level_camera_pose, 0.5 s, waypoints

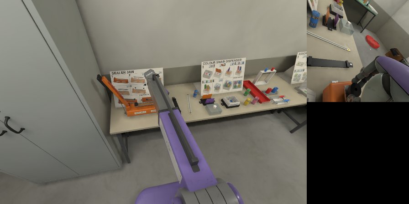R 81 757 731, 0 100 0, 87 0 -50, 22, tips 16 28 122, 24 64 123, 6 65 123, -8 31 77, -18 32 69. Base. Head -10 47. Camera 867, 0 73 68, 100 0 0
R520689433500600500587500450022t500500500i500500500m500500500r500500500l500500500 B500500500 E500500

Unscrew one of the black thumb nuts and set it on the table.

R520689432500600500586500552006t501522492i498488497m499490496r500498493l502498492
